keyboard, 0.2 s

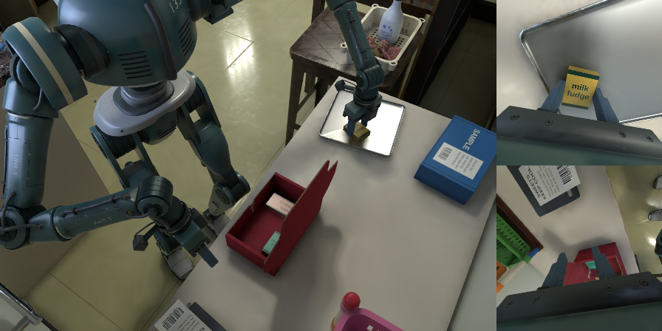R -127 838 362, 35 92 -16, -58 35 73, 45. L 304 987 842, 1 100 -1, 80 0 60, 50. Base. Camera 1734, -3 81 58, 100 4 0

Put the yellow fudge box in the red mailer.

L> x1
